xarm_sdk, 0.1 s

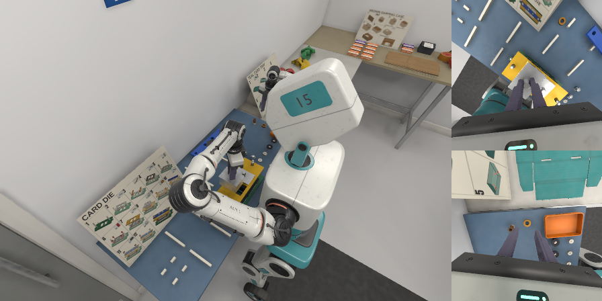R 382 -518 1002, 0 0 -100, -97 26 0, 44. L 299 61 1096, 0 1 -100, 71 -71 0, 20. Base. Camera 39 569 1896, 33 -57 -75, -86 -51 2
right.set_servo_cartesian([382.3, -517.7, 1002.1, -179.8, 0.0, -104.8])
right.set_gripper_position(289)
left.set_servo_cartesian([299.0, 61.4, 1096.3, -179.8, -0.3, 44.9])
left.set_gripper_position(130)
base.move(0.0, 0.0, 0.0)

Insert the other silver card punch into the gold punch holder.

right.set_servo_cartesian([382.1, -517.6, 1001.9, -179.8, 0.1, -104.8])
left.set_servo_cartesian([288.1, 37.3, 1074.6, -180.1, 0.0, 44.9])
left.set_gripper_position(0)
